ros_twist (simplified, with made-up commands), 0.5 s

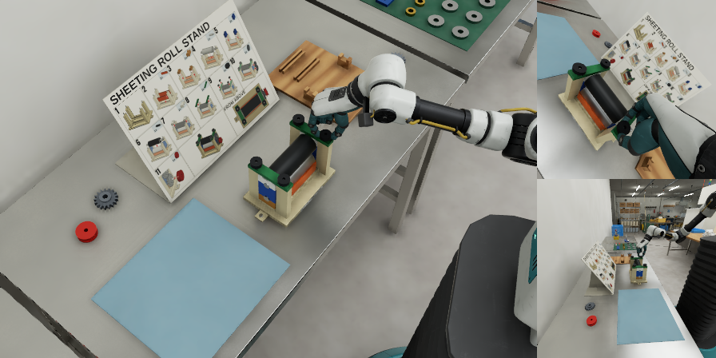R 448 -376 149, 0 1 -100, 100 3 0, 10, tips 14 30 124, 17 65 125, 7 45 63, -10 43 56, -22 42 51. Base. Camera 299 501 1233, 18 -54 -82, -95 -31 0

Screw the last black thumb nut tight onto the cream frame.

twist: {linear: {x: 0.001, y: 0.000, z: 0.000}, angular: {x: 0.00, y: 0.00, z: -2.03}}
gripper: {position: 0.000}
thumb: {thumb_x: 0.000, thumb_y: -0.014, thumb_z: 0.006}
index: {index_x: -0.002, index_y: 0.013, index_z: 0.006}
middle: {middle_x: 0.000, middle_y: 0.000, middle_z: 0.000}
ring: {ring_x: 0.000, ring_y: 0.000, ring_z: 0.000}
little: {little_x: 0.000, little_y: 0.000, little_z: 0.000}
cmd_vel: {linear: {x: 0.000, y: 0.000}, angular: {z: 0.000}}
